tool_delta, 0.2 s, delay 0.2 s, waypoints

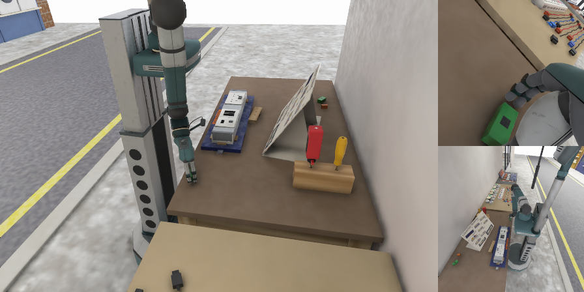R -119 666 857, 9 100 1, 10 0 -99, 70, tips 15 4 125, 24 89 126, 6 89 126. Base. Camera 688, -2 54 84, 100 3 0

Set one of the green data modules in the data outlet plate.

R500500500500500500490t500505500i500496500m500493500 B500500500
